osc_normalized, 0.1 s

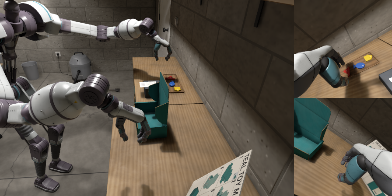R 909 -393 1029, 1 -1 -100, 94 34 1, 35, tips 22 30 153, 30 86 154, 5 85 154. L 856 444 1055, -1 0 -100, -92 -38 1, 50, tips 21 -23 154, 30 -94 155, 6 -94 155. Base. Camera 1114 -966 1568, -22 83 -51, 97 26 1

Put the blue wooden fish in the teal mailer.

[0.000, 0.000, 0.000, 0.000, 0.000, 0.000, 0.42, 0.000, 0.000, 0.000, 0.000, 0.000, 0.000, 0.000, 0.000, 0.000, 0.064, 0.001, -0.044, 0.003, -0.004, -0.107, 0.12, 0.000, 0.000, 0.000, 0.000, 0.000, 0.000, 0.000, 0.000, 0.000, 0.000, 0.000, 0.000]
